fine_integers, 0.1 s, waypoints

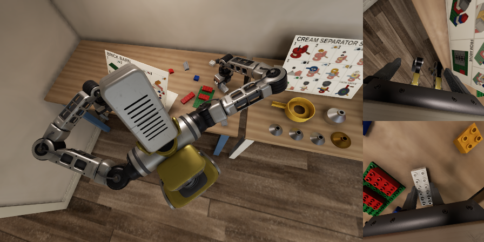R 235 -501 24, 0 0 -100, 1 -100 0, 31. L 386 120 168, 0 0 -100, 0 -100 0, 110. Base. Camera -174 -6 907, 37 -15 -92, -57 -82 -10
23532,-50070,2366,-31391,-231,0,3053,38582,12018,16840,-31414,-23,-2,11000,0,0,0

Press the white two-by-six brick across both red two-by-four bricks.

23912,-48406,6164,-31323,2132,-9,0,38579,11977,16853,-31416,-24,-6,11000,2,3,2
